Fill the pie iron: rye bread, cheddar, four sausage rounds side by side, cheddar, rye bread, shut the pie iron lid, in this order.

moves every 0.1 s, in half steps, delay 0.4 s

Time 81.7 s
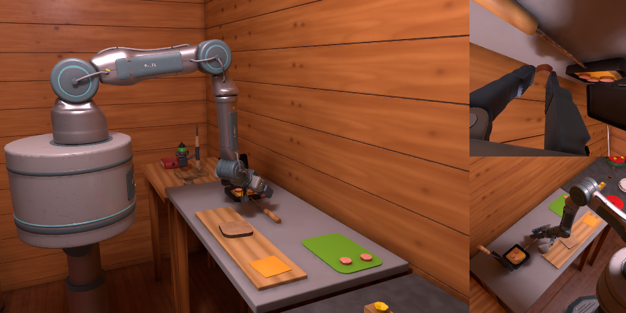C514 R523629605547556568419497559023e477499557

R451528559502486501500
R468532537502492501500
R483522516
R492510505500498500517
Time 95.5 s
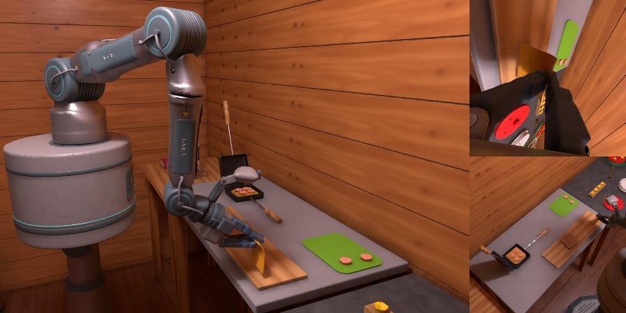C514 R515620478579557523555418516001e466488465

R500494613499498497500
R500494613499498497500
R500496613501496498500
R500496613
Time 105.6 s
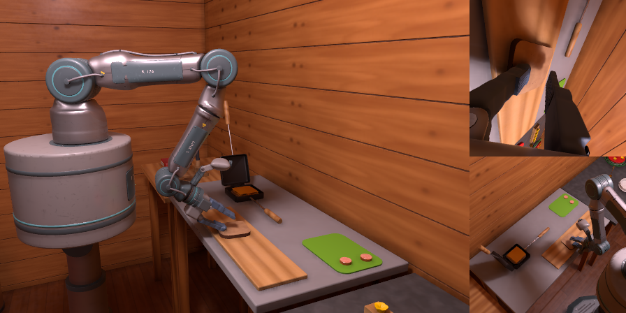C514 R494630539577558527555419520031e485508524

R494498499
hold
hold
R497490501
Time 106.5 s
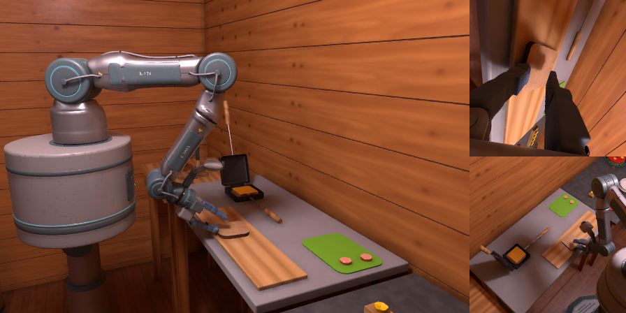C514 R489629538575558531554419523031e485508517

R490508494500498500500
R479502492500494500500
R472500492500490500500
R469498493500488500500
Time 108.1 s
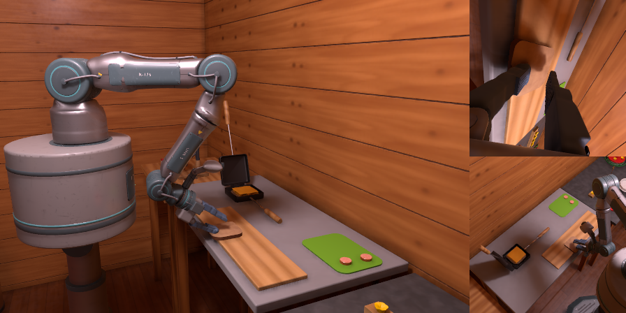C514 R488631537575558532553419523031e485511515

R481492493489502526500
R465506488488500528500
R465522485491500518500
R471532489
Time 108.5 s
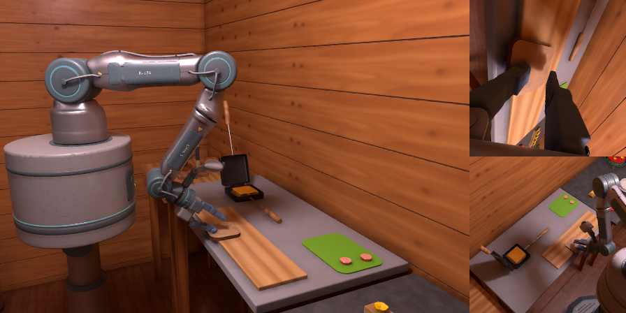C514 R488630537571564529559423525031e485505518

R487532494
R502524501
R510514506
R511506509500500504500
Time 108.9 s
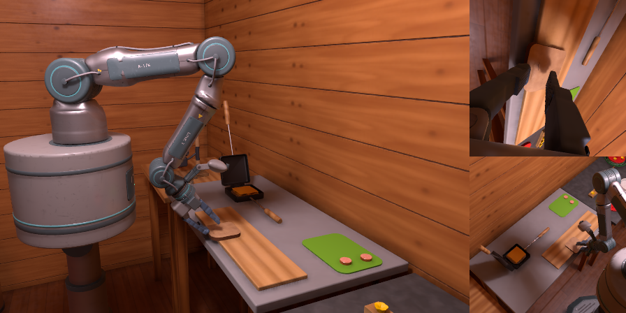C514 R482634534562575525569433529031e485502518

R507506504494500513500
R503508502492500521500
R500504500492500516500
hold
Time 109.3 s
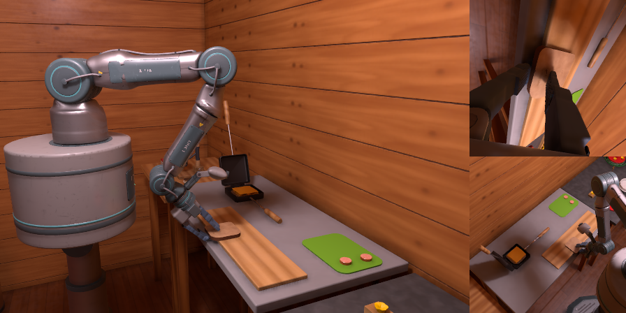C514 R483638535561575525570434529032e485505519

hold
R497500501
R497500501500502500490
R497498501500502500490
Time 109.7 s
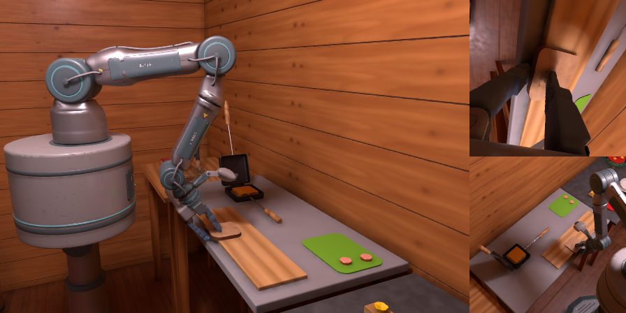C514 R484639535553582521576443532031e484498523

R499498502500500500477
hold
hold
hold
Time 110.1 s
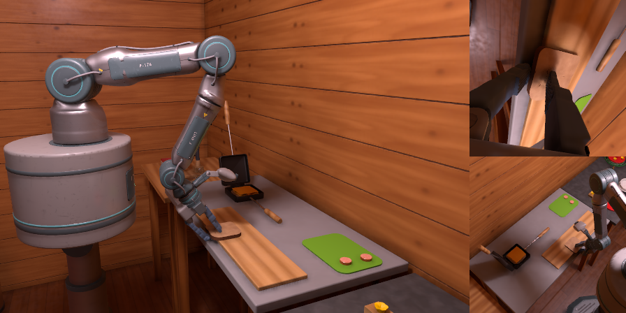C514 R484640535553582521576443531031e484499523

R500488500502500497500
R503472502504500490500
R508458503506500483500
R511452505510500476500
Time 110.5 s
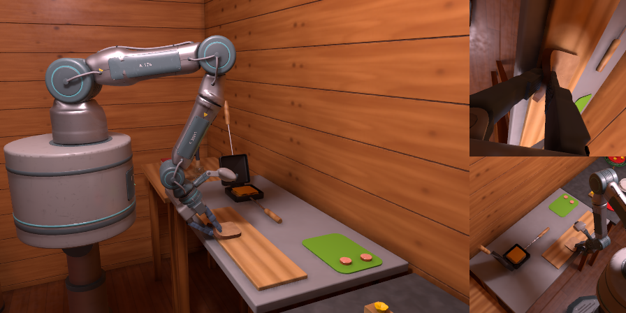C514 R484640535553582521576443531008e484498523

R514450504512500472500
R514450504512500472500
R510446506511500474500
R509442508508500479500
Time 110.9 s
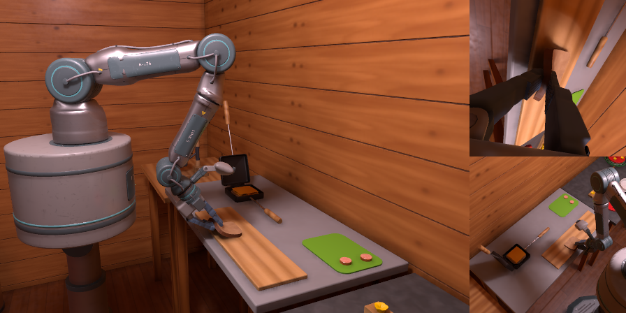C514 R486632536562575525569434528008e484498521

R505454508504500486500
R500476504503500492500
R499494502
hold
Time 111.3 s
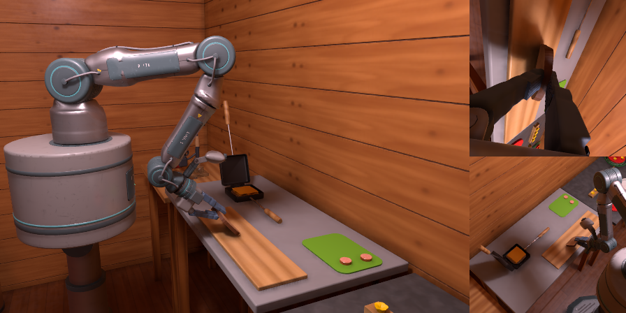C514 R489621537574561530556421523008e484498517

hold
hold
hold
hold
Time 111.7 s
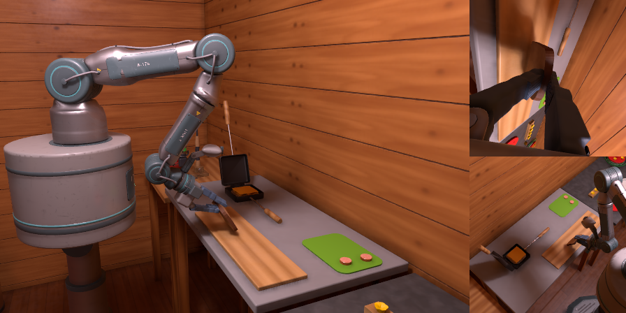C514 R489618537576558530554418522008e484498517

hold
hold
hold
hold
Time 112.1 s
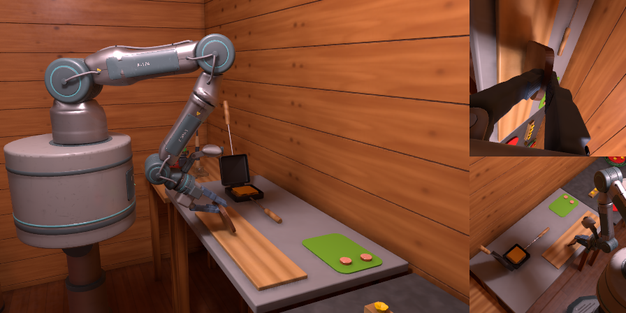C514 R489618537576558530554418522008e484498517

hold
hold
hold
hold
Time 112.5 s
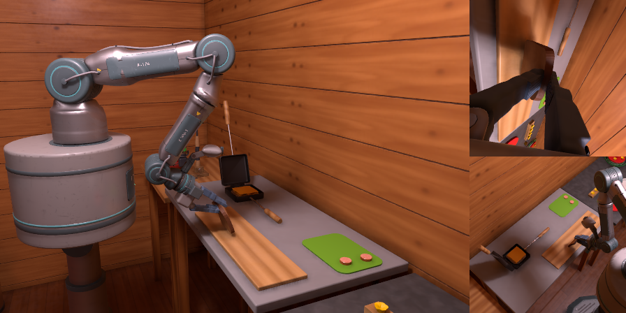C514 R489618537576558530554418522008e484498517

hold
R505496529
R514496561
R522494586
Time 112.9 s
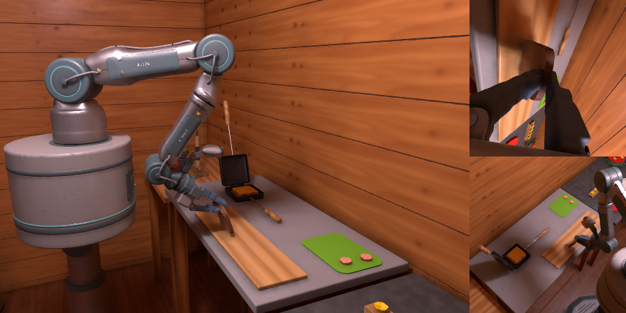C514 R489618537576558530554418522008e484498517

R524494597
R525494600
R525494600
R525492600
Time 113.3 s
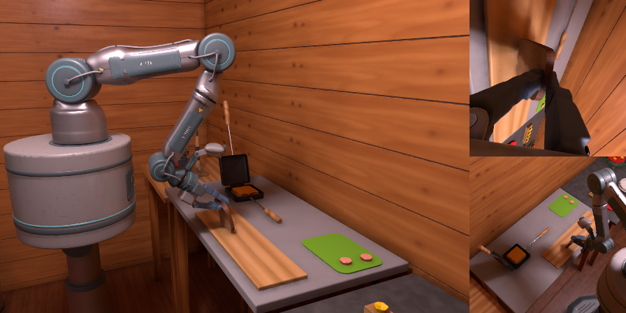C514 R492618548576558531554418522008e482495535

R523492599499498497500
R525494600
R526494599501500498500
R526492599
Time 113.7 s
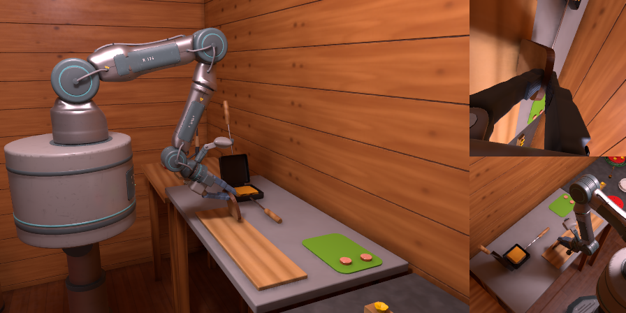C514 R498617570576558530554418522008e472489562

R524492597
R524494597
R526494599
R526494599501498498500
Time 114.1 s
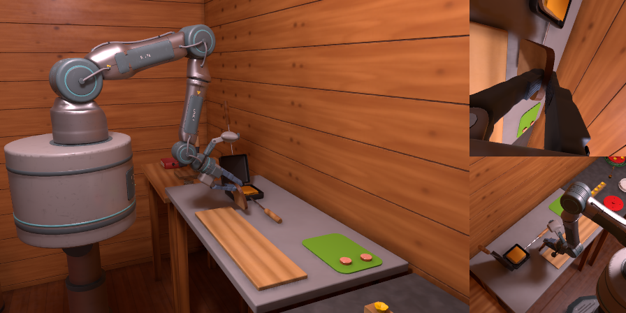C514 R504616592576557531552418522008e461486578

R524494597
R523494595
R522496589
R518500573
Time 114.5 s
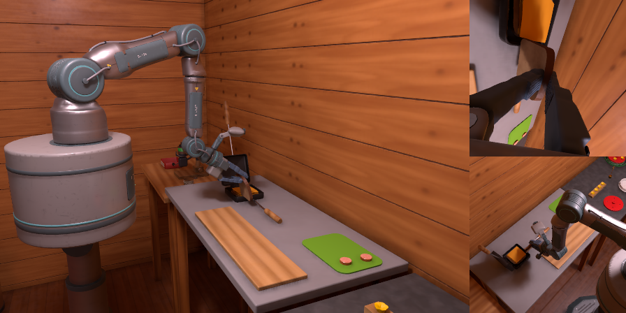C514 R510616614576556531552417522008e453485587

R512504552500500500500
R501514524494500506500
R489522503488500511500
R480522490485500517500
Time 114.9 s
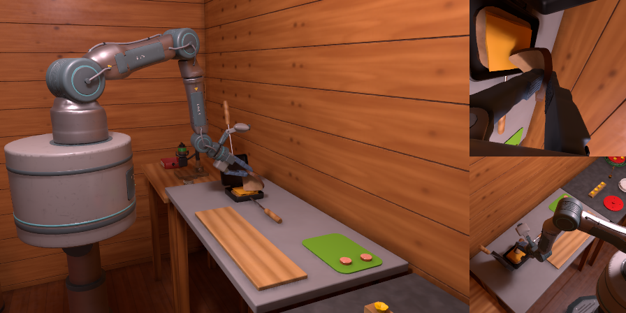C514 R515616634576556531552417522008e448488593

R472518485486500519500
R470516484489502521500
R468518483489502521500
R469520485492502521500
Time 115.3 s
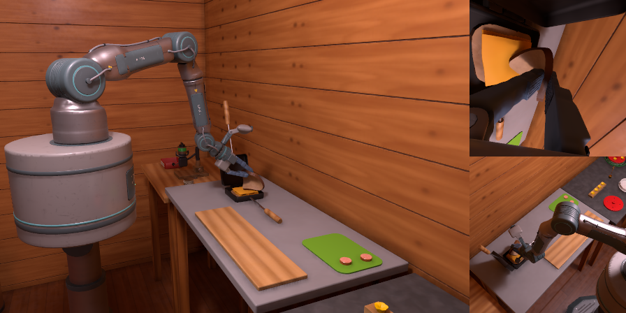C514 R514621637572564526558424528008e446490595

R472520488493502522500
R479522489495500523500
R485524490496500521500
R489524491499500521500
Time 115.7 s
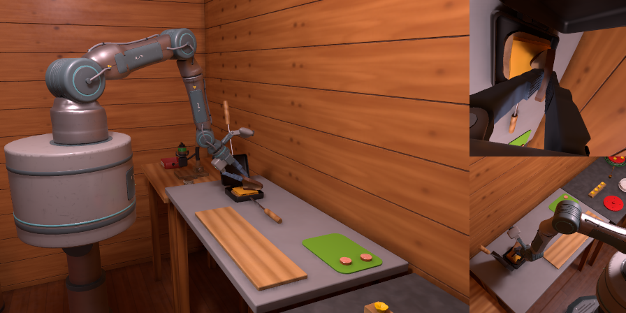C514 R508625634561576520569436533008e445487595

R493520496500500519500
R497512498502500513500
hold
hold
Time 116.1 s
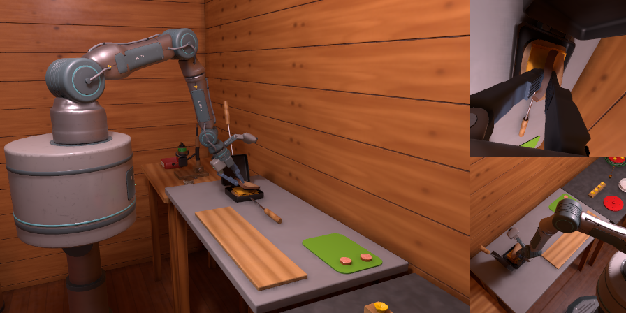C514 R504631632548586518579449534008e448488593

R498496496
hold
hold
hold
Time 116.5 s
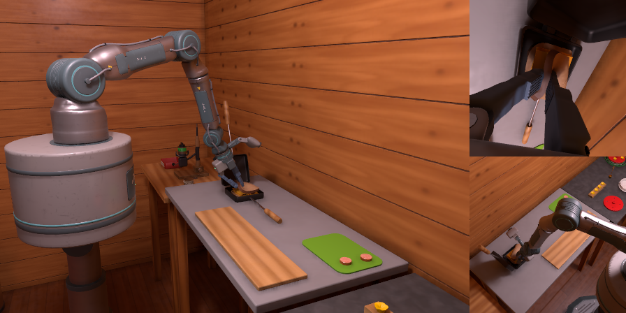C514 R504633633543588518582453534008e449489592

hold
R499496494
R497496493
hold
